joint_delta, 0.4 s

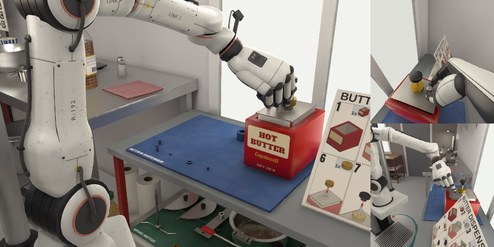R joints -33 1 108 -68 65 111, 631 195 213, 45 24 -86, 49 -87 1, 5, tips 22 47 177, 23 84 179, 9 64 89, -14 61 79, -31 59 72. Torso joints 358. Base. Camera 69 -598 552, 32 86 -39, 94 -35 -3

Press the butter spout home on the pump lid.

R500500501501499501510t500492500i498510499m500499503r500499502l500499502 B500500500
